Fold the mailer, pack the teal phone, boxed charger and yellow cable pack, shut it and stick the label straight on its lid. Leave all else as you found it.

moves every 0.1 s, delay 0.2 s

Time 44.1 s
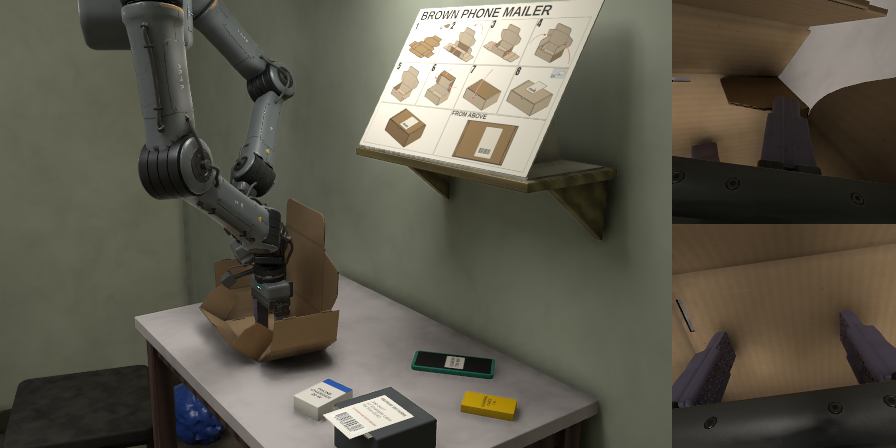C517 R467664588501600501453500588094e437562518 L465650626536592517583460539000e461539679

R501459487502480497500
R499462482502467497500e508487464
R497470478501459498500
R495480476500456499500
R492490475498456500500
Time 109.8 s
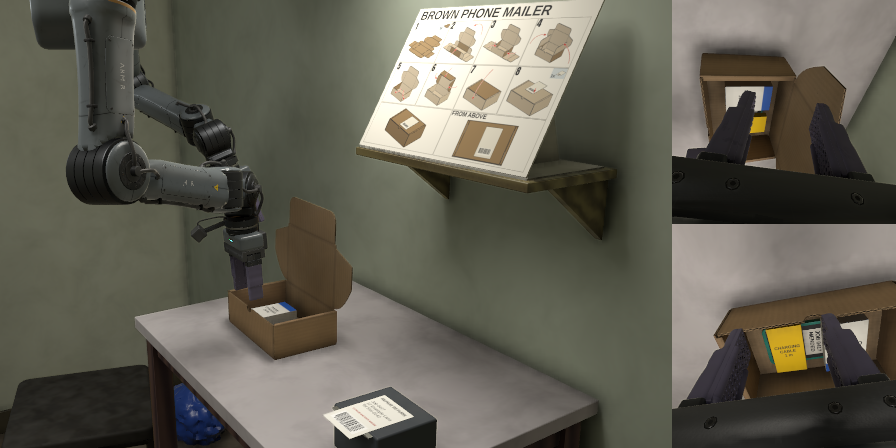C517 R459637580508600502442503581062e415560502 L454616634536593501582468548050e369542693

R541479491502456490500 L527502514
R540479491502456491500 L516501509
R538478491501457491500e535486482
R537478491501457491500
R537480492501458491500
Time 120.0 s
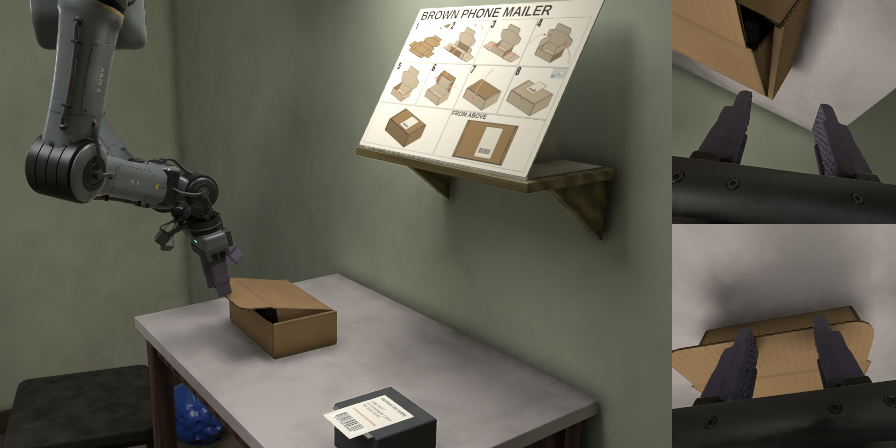C517 R440640588515598509450500587050e398559507 L444635627565576502455537581060e347548670

L537505490487509517500
R500501500 L537506489488509516500
L532511488490508513500
L523515488493505510500
L513515491
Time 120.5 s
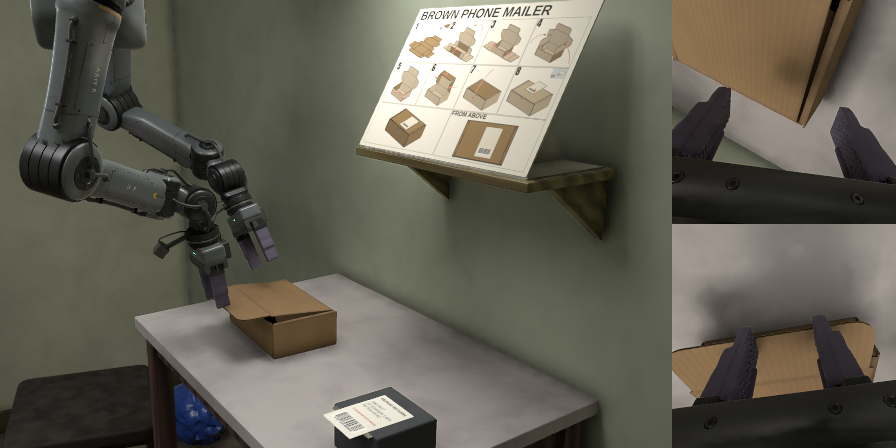C517 R439645587515598509450500587051e395559509 L462637623538588471456545578090e368553676

L504514495
L499513499e506501499
L500510501500500500500
hold
hold
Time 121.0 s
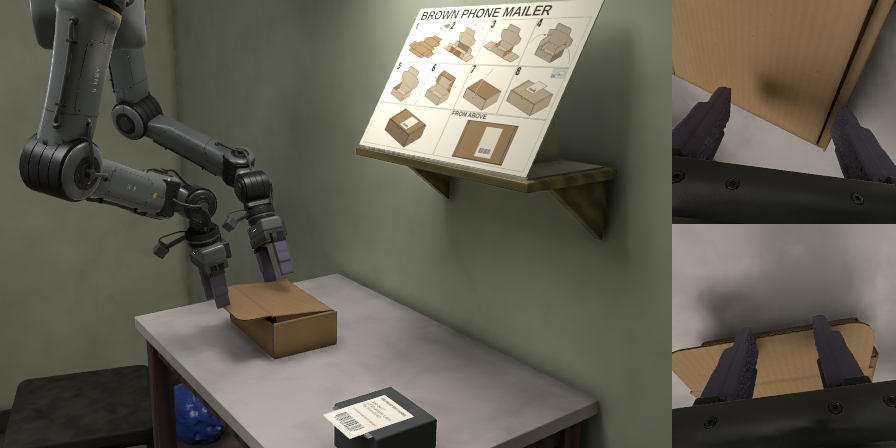C517 R439645587515598509450500587050e395559509 L469643619529589464455546577090e381556671

L499509501
hold
hold
R501500499
hold
hold
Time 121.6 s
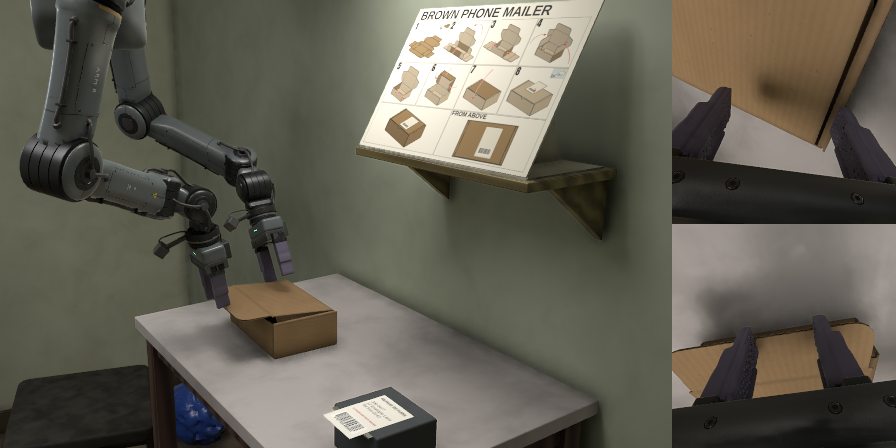C517 R439645587515598509450500587051e395559509 L469643619528589465455545577089e382557671

hold
R502511501
R503523502500501501500
R504527504499501502500
R505526504498500503500
R505525504497500505500
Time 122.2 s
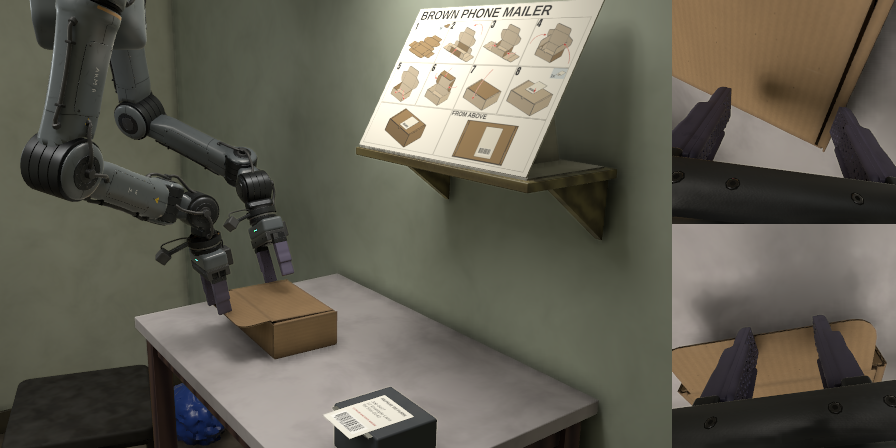C517 R440650587514599508450500587050e395559511 L469643619528589465455545577089e382557671

R502524502497500506500
R496522498497499505500
R495517497
R501499500 L497509500
R505486503
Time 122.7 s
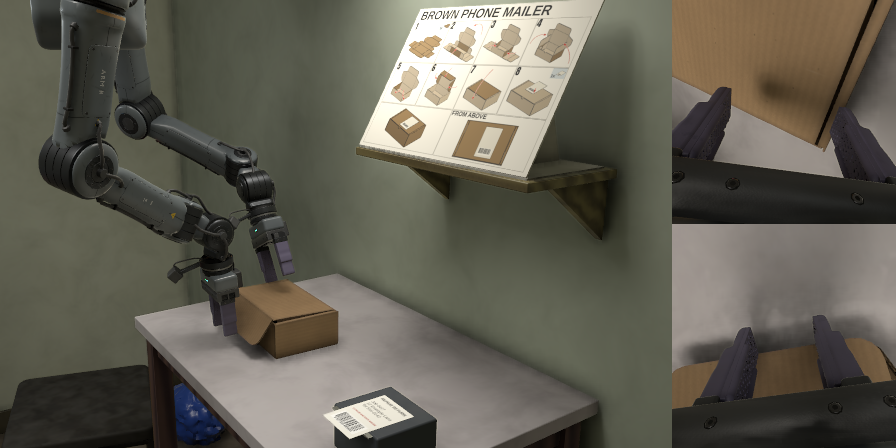C517 R442661589507600505451499587050e398561521 L469643620528589465455545577089e382557671

R508479505
R510477506
R510477506
R510478507500501500500
R511481507
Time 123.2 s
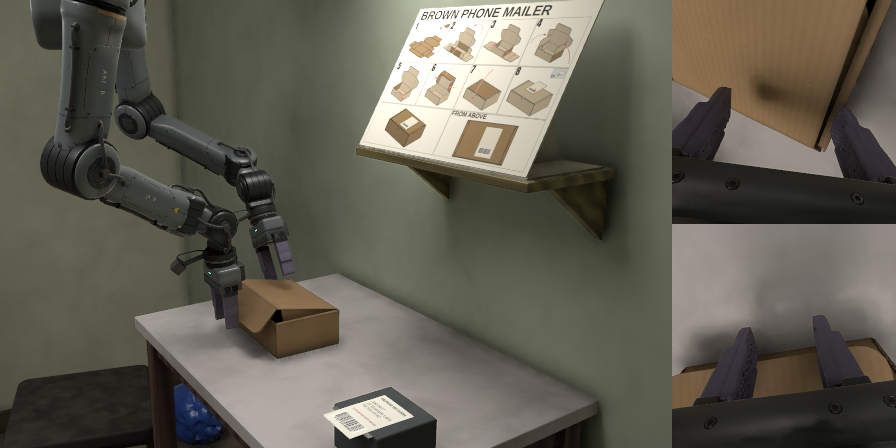C517 R443658589506600504450500587050e399561520 L469643620528589465455545577089e382557671

R513485508
R515490509
R517495510
R515498509
R511500507
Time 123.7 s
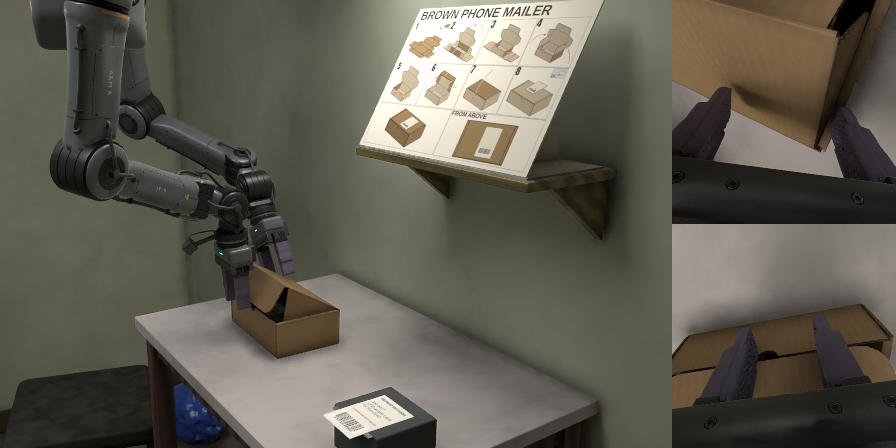C517 R449648593505600503450500587051e402562521 L469643620528589465455545577089e382557672

R507499504
hold
R502498501
hold
hold
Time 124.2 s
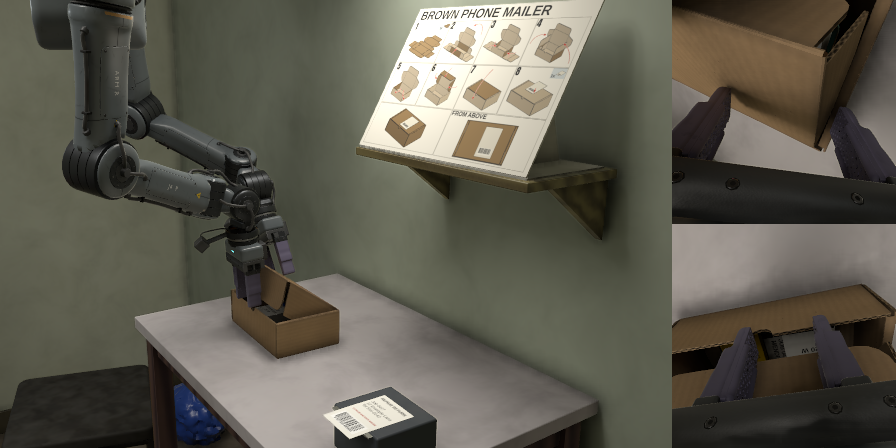C517 R454648596505600503450500587051e405562524 L469643620529589464455545577089e382556672

hold
R502499501 L497511499504501502500
R503499501500499499500 L498513498509502505500
R505498502 L497514498511504506500
R504497502 L497514497512504506500
R500498501501500500500 L496514497513504506500
